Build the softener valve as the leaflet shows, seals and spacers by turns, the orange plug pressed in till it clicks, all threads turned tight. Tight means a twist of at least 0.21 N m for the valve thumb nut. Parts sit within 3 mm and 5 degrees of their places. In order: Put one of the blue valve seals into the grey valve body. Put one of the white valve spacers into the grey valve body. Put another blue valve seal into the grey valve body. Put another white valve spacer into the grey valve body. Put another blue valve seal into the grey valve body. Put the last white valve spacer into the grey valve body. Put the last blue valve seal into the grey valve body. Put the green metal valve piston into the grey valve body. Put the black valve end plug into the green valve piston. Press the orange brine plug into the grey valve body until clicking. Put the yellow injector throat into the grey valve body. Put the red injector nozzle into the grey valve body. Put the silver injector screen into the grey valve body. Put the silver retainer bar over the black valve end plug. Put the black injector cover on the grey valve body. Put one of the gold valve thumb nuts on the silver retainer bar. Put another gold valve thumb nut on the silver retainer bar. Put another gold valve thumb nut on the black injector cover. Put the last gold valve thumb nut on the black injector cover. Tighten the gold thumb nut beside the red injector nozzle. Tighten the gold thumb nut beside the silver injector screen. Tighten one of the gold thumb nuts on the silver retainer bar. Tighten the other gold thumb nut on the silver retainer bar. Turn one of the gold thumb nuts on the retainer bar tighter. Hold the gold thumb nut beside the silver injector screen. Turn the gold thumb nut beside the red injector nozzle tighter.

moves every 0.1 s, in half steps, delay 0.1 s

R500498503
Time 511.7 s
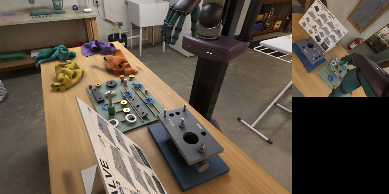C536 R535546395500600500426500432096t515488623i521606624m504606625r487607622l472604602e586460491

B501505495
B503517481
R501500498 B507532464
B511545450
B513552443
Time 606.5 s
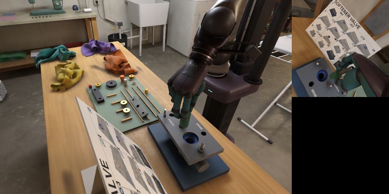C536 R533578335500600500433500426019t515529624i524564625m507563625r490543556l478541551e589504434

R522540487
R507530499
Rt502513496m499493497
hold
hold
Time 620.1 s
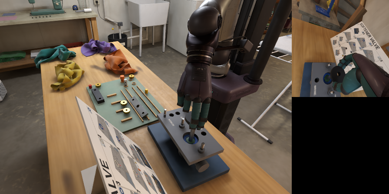C536 R537578331500600500479500402047t515516624i524578625m507578625r490542556l478542551e580505435

hold
hold
R499504502501500498500
R499510502502500496500
R499514502
R501516503
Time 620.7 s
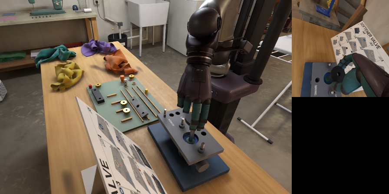C536 R537579331501600500479500402047t515516624i524578625m507578625r490542556l478542551e580506435

R503520504
R501526503
R501528503500500500500
R501530503
R501530503
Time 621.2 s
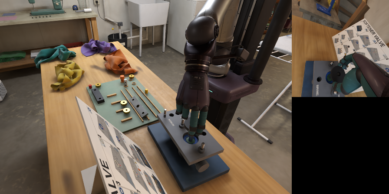C536 R537584331502600501479501402047t515516624i524578625m507578625r490542556l478542551e579506434

R501532503
R501532503
R501530503
R501526503
R501524503
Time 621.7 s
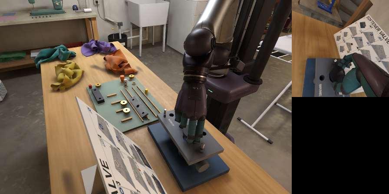C536 R537592331502600501479501402047t515516624i524578625m507578625r490542556l478542551e577507432

hold
R501506503
R501500503
hold
hold
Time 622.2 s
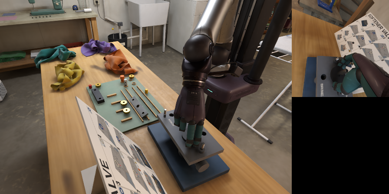C536 R537595331502600501479501402047t515516624i524578625m507578625r490542556l478542551e576508431

Rt500507499i500496500m500496500
Rt500501500i500500501m500499500
Rt500498500i500502500m500502500
Rt500496500i500504500m500504500
Rt500495500i500505500m500505500r500499502l500499501
